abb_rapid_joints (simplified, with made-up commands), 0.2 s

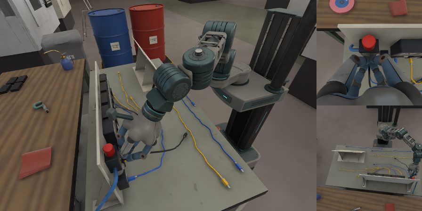R joints -16 -29 43 59 34 45 147, 735 363 222, 57 1 -82, -56 -72 -40, 0, tips 0 -5 157, 10 0 159, 0 14 160, -14 0 160. Torso joints 583. Base. Camera 693 653 632, -18 -74 -65, -96 28 -6
MoveAbsJ [-16.5,-28.9,43.4,59.1,34.4,45.4,147.3], v10, fine, tool0;
g_MoveTo 0.0;
Set_thumb [0.0,-5.2,156.9];
Set_index [10.2,0.0,158.7];
Set_middle [0.0,13.8,160.1];
Set_ring [-14.4,0.0,160.1];
Set_torso [583.4];
Set_base [0.0,0.0,0.0];

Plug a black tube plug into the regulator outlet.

MoveAbsJ [-18.4,-25.5,46.0,54.2,35.0,47.2,145.1], v100, fine, tool0;
Set_thumb [0.0,19.8,138.2];
Set_index [-30.5,0.0,125.9];
Set_middle [0.0,-29.4,126.4];
Set_ring [29.6,0.0,125.3];
